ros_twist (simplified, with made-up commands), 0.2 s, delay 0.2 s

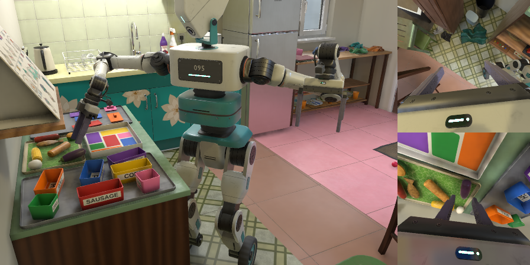R 439 -455 95, 43 -25 -87, 50 87 0, 52. L 225 499 220, 26 0 -97, 0 -100 0, 128. Base. Camera 1418 600 675, -83 -40 -39, -42 91 -2

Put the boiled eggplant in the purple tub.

right_twist: {linear: {x: 0.003, y: 0.004, z: -0.030}, angular: {x: 0.00, y: 0.00, z: 0.04}}
right_gripper: {position: 0.052}
left_twist: {linear: {x: 0.000, y: 0.000, z: 0.000}, angular: {x: 0.00, y: 0.00, z: 0.00}}
left_gripper: {position: 0.128}
cmd_vel: {linear: {x: 0.000, y: 0.000}, angular: {z: 0.00}}
